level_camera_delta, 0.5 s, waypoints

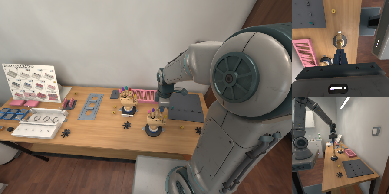R 87 528 381, 0 100 -1, -5 -1 -100, 2. Base. Camera 785, 0 75 66, 100 0 0

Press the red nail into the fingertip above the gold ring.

R500498500501500500518 B500500500
